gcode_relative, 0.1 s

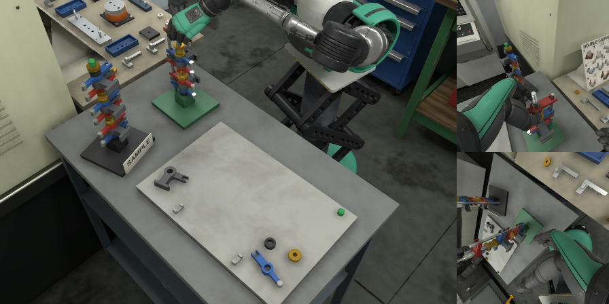R 404 -236 247, -2 99 -17, 40 -15 -90, 96, tips 15 -12 123, 21 106 124, 4 106 125, -13 107 122, -28 104 102. L 504 -86 292, 6 -48 -88, -99 -11 -1, 15, tips 15 -25 124, 15 -66 125, 7 -44 67, -10 -41 59, -21 -40 54. Base. Camera 918 925 1079, -31 -55 -77, -86 50 -1

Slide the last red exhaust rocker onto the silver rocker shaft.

T2 G91 G1 X0.1 Y-1.1 Z-6.4 A0.0 B0.0 C0.0 S0.0
